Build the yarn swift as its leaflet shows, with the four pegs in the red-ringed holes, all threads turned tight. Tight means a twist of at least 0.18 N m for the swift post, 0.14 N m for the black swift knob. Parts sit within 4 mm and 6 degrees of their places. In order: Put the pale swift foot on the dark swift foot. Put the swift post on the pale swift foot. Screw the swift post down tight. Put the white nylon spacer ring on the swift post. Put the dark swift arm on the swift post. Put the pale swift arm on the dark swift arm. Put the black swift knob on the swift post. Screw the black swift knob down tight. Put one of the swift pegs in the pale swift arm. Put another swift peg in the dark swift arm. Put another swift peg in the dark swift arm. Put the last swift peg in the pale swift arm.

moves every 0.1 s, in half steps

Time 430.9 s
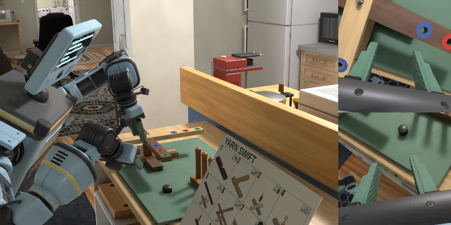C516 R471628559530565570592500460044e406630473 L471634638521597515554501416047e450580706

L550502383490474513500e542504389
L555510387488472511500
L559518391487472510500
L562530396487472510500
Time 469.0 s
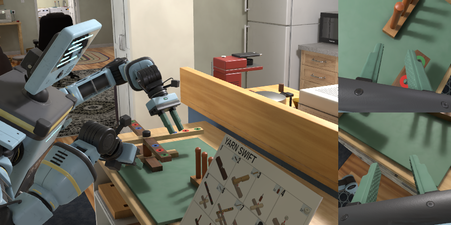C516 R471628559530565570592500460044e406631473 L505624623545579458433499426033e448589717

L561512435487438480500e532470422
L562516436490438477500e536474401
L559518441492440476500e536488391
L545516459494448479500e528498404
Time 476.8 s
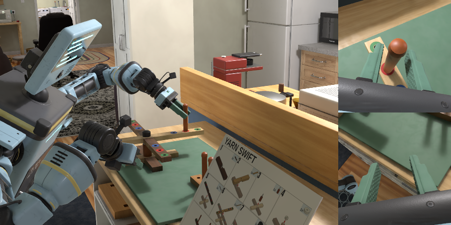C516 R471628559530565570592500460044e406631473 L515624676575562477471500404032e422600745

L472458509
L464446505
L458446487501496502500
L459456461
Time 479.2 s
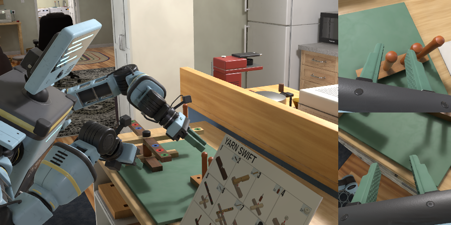C516 R471628559530565570592500460044e406630473 L525629597574567490487500401032e460589675

L507506500
L512516499
L513536498
L512550499
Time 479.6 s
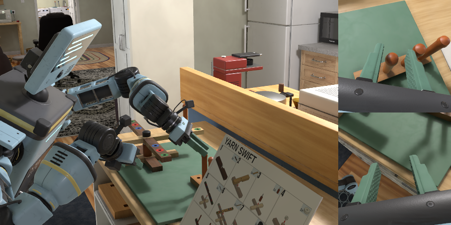C516 R471628559530565570592500460044e406630473 L527634596574567490487500401032e461592674

L506552501
L501546502
L498536501
L500524500
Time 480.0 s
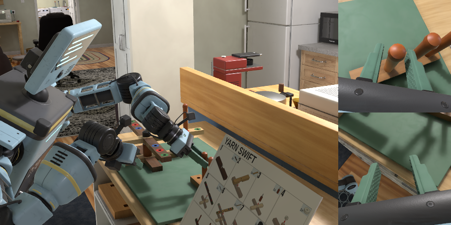C516 R471628559530565570592500460044e406630473 L528643596574567490487500401032e462597674

L500512500
hold
hold
L500500500500500500467
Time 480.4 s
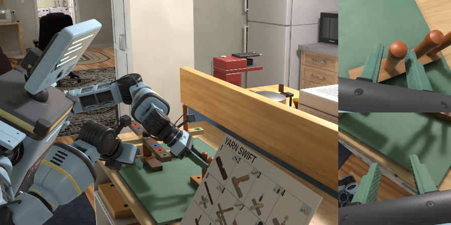C516 R471628559530565570592500460044e406630473 L528644596574567490487500401030e463598674

hold
hold
hold
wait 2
L500486500
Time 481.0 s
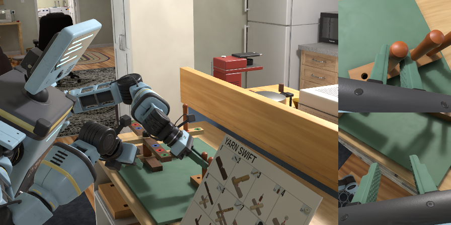C516 R471628559530565570592500460044e406630473 L528644596574567490487500401017e463598674

L500470500
L498464507500504500500e494474509
L492466519500508500500
L482462543500512500500
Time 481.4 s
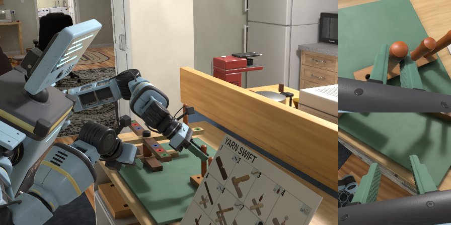C516 R471628559530564570592500460044e406631473 L527637598574566488484500401017e462593677

L470458567500514500500
L457454587498516501500
L448454598500518503500
L445456603501518502500e447484624
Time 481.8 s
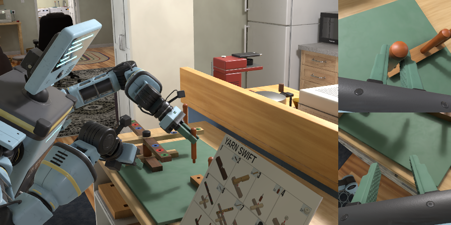C516 R471628559530564570592500460044e406631473 L519627616572566479472500404017e456589701

L443460605501518502500e435488623
L440466604500518503500e427502619
L436468605500518503500e417512616
L434472606501516502500e410520607
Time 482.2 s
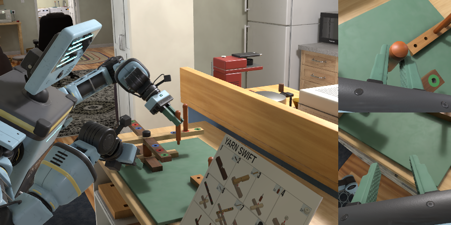C516 R471628559530564570592500460044e406631473 L506619639568566469459500409017e440589727

L433476605500516500500e401532601
L430482604498518501500e392544593
L429486605498518501500e388560584
L426490605501518502500e387566569
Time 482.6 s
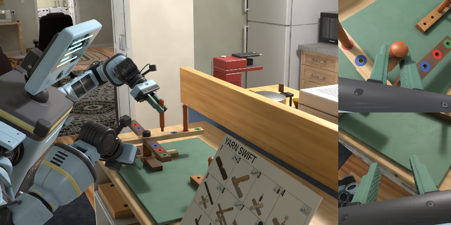C516 R471628559530564570592500460044e406631473 L491615662564566460448499415017e417599748

L426496602501518502500
L425500600501518502500
L422504600501518502500
L428510591498520501500
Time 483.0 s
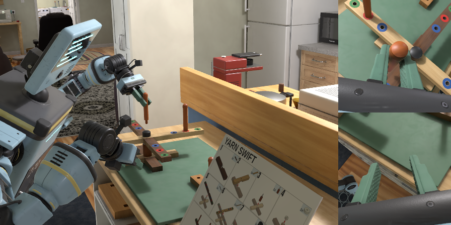C516 R471628559530564570592500460044e406631473 L474615685558566453437500423017e391612757

L436516578498520501500
L453516555501516502500
L471514531501512502500
L488510514
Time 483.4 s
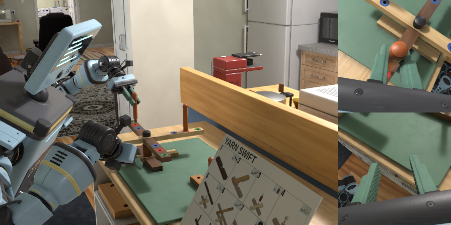C516 R471628559530564570592500460044e406631473 L463618697552566446428500431017e375620758

hold
hold
hold
L500502503
L501504504500502500500
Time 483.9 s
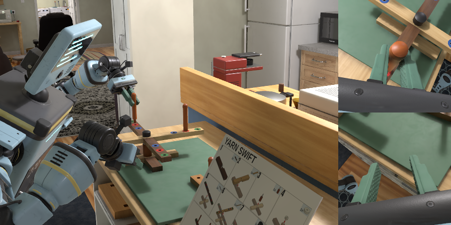C516 R471628559530565570592500460044e406631473 L463619698551567446427500431017e375620758

L499506506
L499510506500500500500
L500510503
L500510500
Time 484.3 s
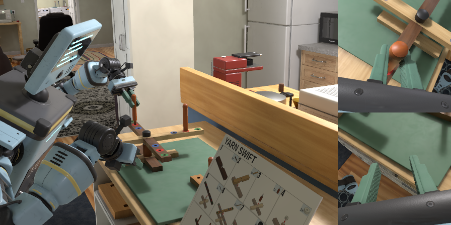C516 R471628559530565570592500460044e406631473 L463620699551566445427500432017e373621758

L500512500
L500512500
L500510500
L500512500
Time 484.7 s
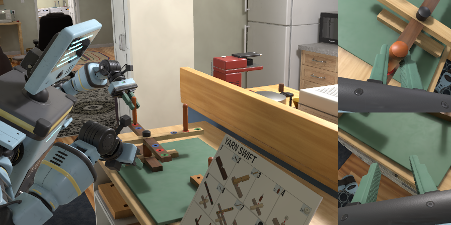C516 R471628559530565570592500460044e406631473 L463623699551566445427500432017e372621758

L498512501
L498510501
L500506500
hold
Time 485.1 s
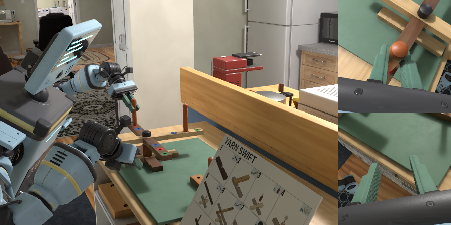C516 R471628559530565570592500460044e406631473 L463625699551566445427500432017e371621757

hold
L500500500
hold
hold
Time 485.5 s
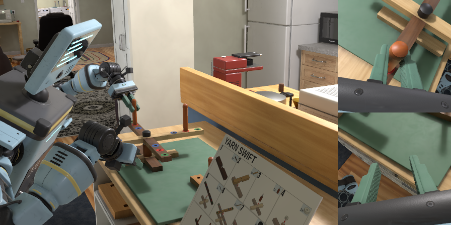C516 R471628559530565570592500460044e406631473 L463625699551566445427500432017e371621757

L497500500
L496500498
hold
hold
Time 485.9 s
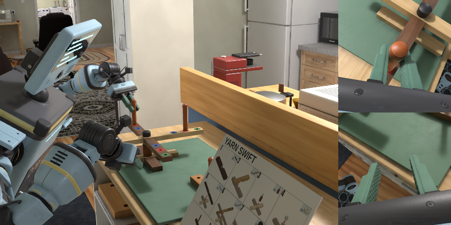C516 R471628559530565570592500460044e406631473 L462625699551567445427500432017e371622757

hold
L500500500500500500516
hold
hold
hold
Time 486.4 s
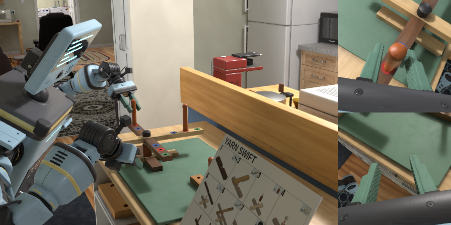C516 R471628559530565570592500460044e406631473 L462625699551567445427500432033e371622757

hold
hold
hold
R516500508500508500500 L493486508
R534502519502518499496 L486472515
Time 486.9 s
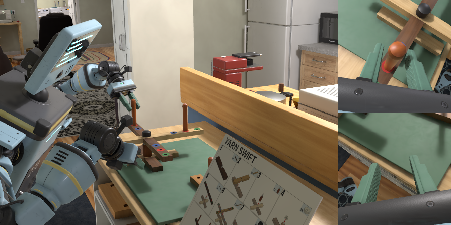C516 R474628560533564569590500457043e407631474 L461623700551566445427500432033e371622757

R563506535502528499500 L482468523
R591506549503534498497 L481470529
R612506556503536498500 L487494550499496498500
R623506558502540499496 L497522570497494500500e464524492
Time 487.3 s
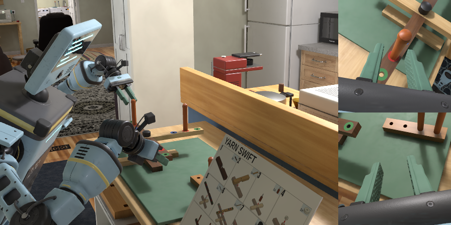C516 R494629571550563560576501435033e422634483 L458620709552566446428500430033e367623757

R626506556500542497500 L512540586497494500500e474522492
R625504554502542496500 L525546591499494498500e486512495
R620504548502542496500 L525540571500494497500
R608506542500542497500 L519526543
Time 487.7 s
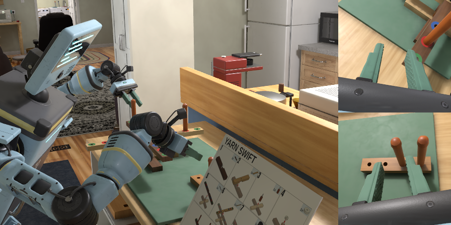C516 R521630582567561542553500415033e440633502 L463628725555564447431500428033e363626755

R577502527500536497500 L510510517500498500500
R547502513500528497500 L502504503
R522500503500516497500
hold
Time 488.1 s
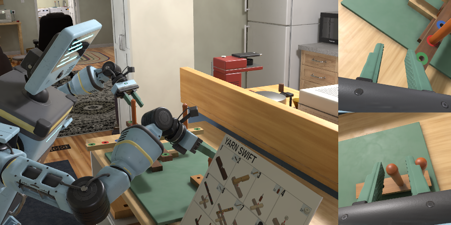C516 R530631585574560530538500408033e447632513 L463629726555564447431499427033e363626756

hold
hold
R506506505
R512514513
R515530516
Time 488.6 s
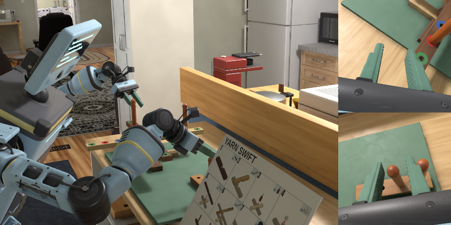C516 R531632587574560530538500408033e447633514 L463629726555564447431499427033e363626755

R512546516
R507552510
R502550503
R500538500
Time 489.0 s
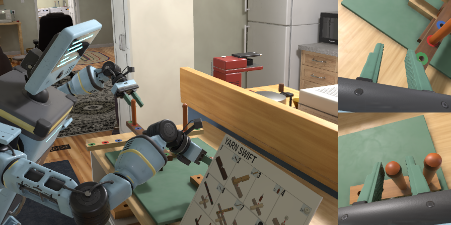C516 R533642589574560530538500408033e447638516 L463629726555564447431499427033e363626755

R499526498
R499512498
R500504500
hold
R500500500500500500467
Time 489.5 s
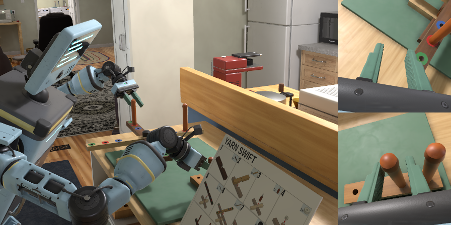C516 R533646589574560530538500408033e446640515 L463629726555564447431499427033e363626755

hold
hold
hold
hold
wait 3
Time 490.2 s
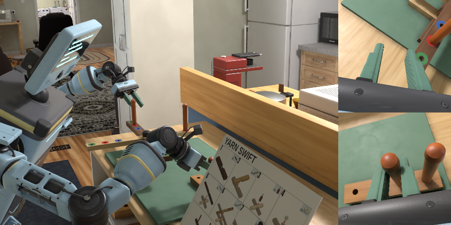C516 R533646589574560530538500408017e446640515 L463629726555564447431499427033e363626756

R500486500
R501472502e507476500
R498464504e510474503
R493462510
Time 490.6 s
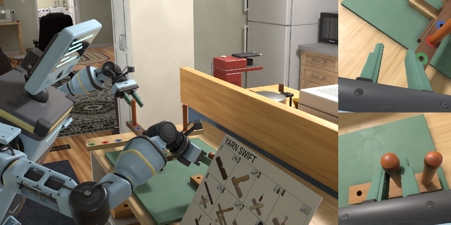C516 R533641589574560530538500408017e447636515 L463629726555564447431499427033e363626756

R481454529
R469444545
R454438562
R440432574
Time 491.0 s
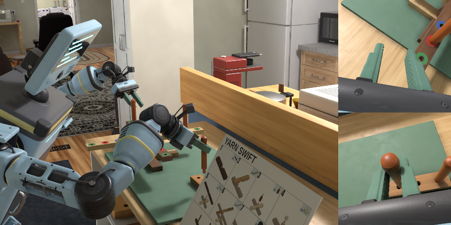C516 R526629598574560531538500408017e451631521 L463629726555564447431499427033e363626756

R430440580
R424452582
R418470581498498501500
R414484579
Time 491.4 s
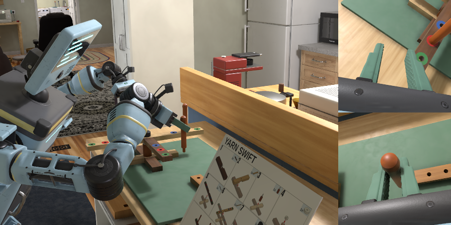C516 R509618616574560531539500408017e455624533 L463629726555564447431499427033e363626756

R417500569
R425512556
R446516538
R471514521e501490512
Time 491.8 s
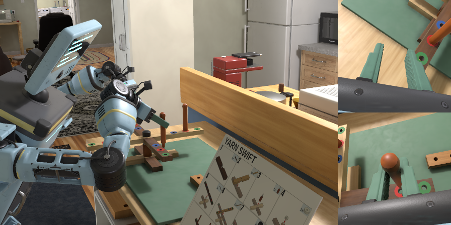C516 R493620628574560531539500408017e456623542 L463629726555564447431499427033e363626756

R487508510e501486502
Re500492497
hold
R500500500
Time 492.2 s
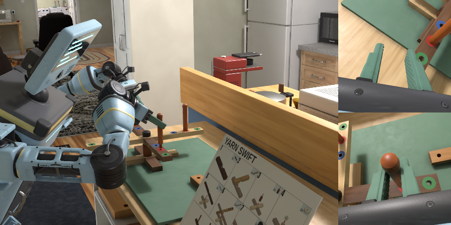C516 R492621630574560531539500408017e456621542 L463629726555564447431499427033e363626755

hold
R499500496
R500500493
R500504493
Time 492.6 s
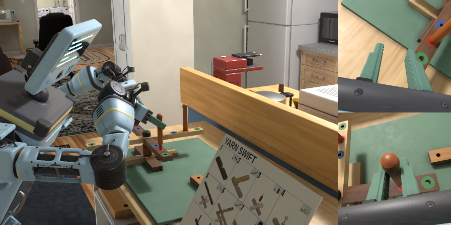C516 R492621629574560531539500408017e456622542 L463629726555564447431499427033e363626755

R499508496
R500510497
R500510500
R500510500
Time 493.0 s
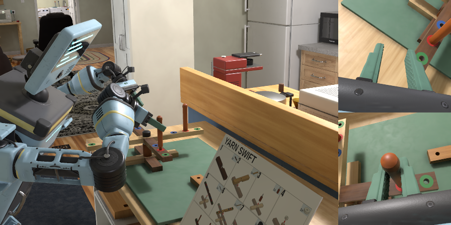C516 R491623628574560531539500408017e456623541 L463629726555564447431499427033e363626755

R500510500
R500510500
R500510500
R500510500
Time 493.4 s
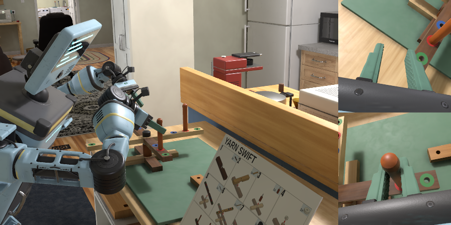C516 R491625628574560531539500408017e456625540 L463629726555564447431499427033e363626755

R500508500
hold
hold
hold
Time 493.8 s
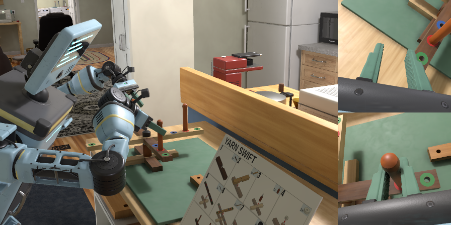C516 R492626628574560531539500408017e456625540 L463629726555564447431499427033e363626755

R500500500500500500516
hold
hold
hold
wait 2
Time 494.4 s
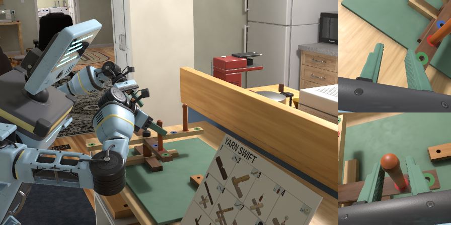C516 R492626628574560531539500408033e456625540 L463629726555564447431499427033e363626755

R493488498
R482474493
R472462489e502456493
R468458481e501446482
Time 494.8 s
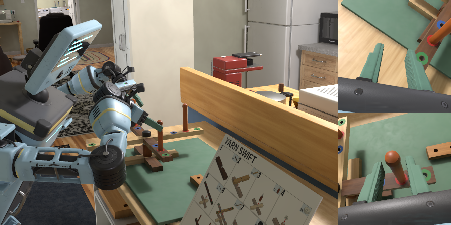C516 R487620626574560531539500408033e456621539 L463629726555564447431499427033e363626755

R474474462e496472468
R483500440500502503500e492504449
R507522415500504503500e483524423
R530534400500504503500e472536401
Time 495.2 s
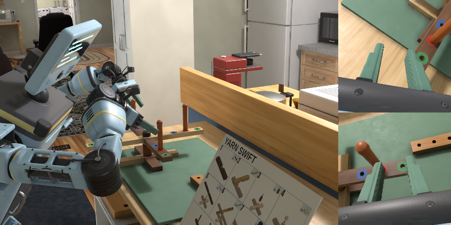C516 R486621611573561530537500407033e454620527 L463629726555564447431499427033e363626755

R555534399498504501500e464536402
R574530405498504501500e461530414
R590522413500506500500e465520433
R602514422500506500500
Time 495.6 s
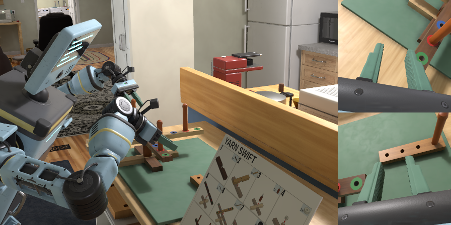C516 R503627591574562526534500406033e446626509 L463629726555564447431499427033e363626755

R607508433500508500500
R610504440501510502500
R606506451500512500500
R597506463500512500500
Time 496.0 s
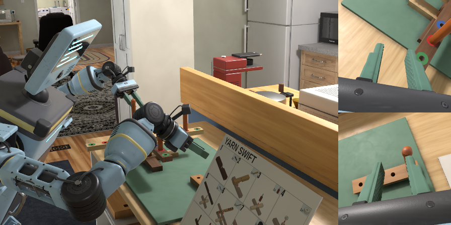C516 R527628579575563521527500404033e445626508 L463629726555564447431500427033e363626755

R564512479500512500500
R533516491499510498500
R512512499
R503504500500502500500
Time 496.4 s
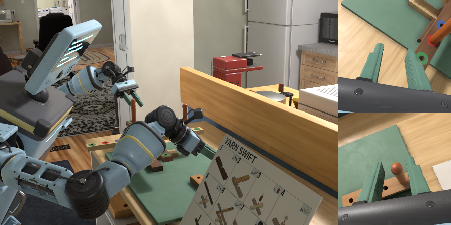C516 R534631576576563517522500402033e447627511 L463629726555564447431499427033e363626756

R501500502
hold
R501500502
R507506502
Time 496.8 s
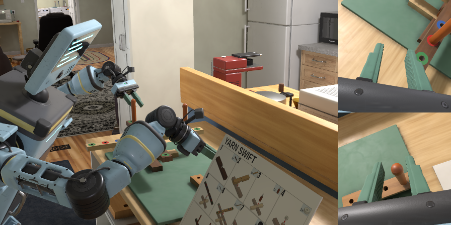C516 R534631577576563516521500402033e447627511 L463629726555564447431499427033e363626756

R512514503
R515532504
R515546504
R510550503
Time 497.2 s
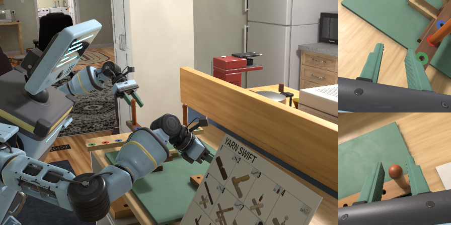C516 R537639577576563516521500402033e447630513 L463629726555564447431499427033e363626755

R503546500
R500536500
R500524500
R500510500
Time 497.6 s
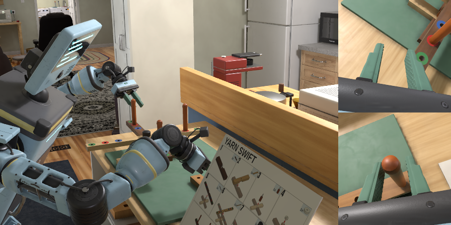C516 R538646577576563516521500402033e446634512 L463629726555564447431499427033e363626755

hold
hold
R500500500500500500467
hold
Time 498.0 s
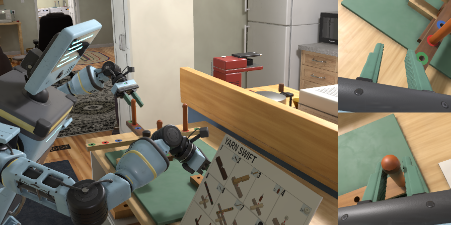C516 R538646577576563516521500402018e446634512 L463629726555564447431499427033e363626755

hold
hold
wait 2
R500484500e502488499
R498466501500498500500e503478498
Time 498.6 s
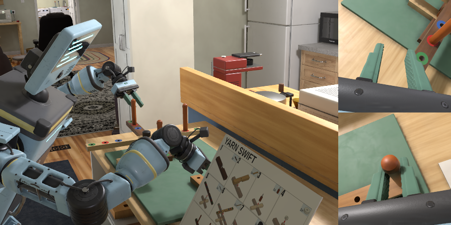C516 R538644577576563516521500402017e446633512 L463629726555564447431499427033e363626755

R488444511500484500500e501472492
R472430526500468500500e499468486
R442426546500454500500e497470482
R415430566500446500500e495476484
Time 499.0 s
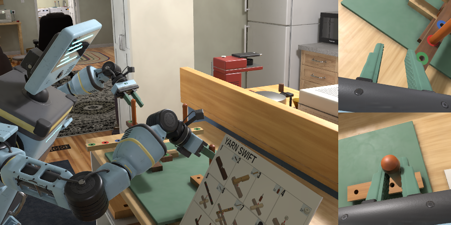C516 R531631583571563532542499409017e446627510 L463629726555564447431499427033e363626755

R400440577501444502500e497480490
R392452583501444502500e500486497
R390464584501448502500e505492506
R389470585501452502500e509494516
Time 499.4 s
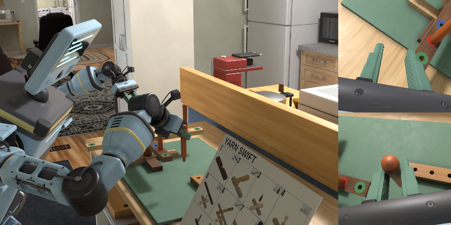C516 R508620600552563558574500433017e446623509 L463629726555564447431499427033e363626755

R386478585500454500500e512496523
R386484585500456500500e515498531
R386490585501458502500e518498541
R387494586501458502500e519500546
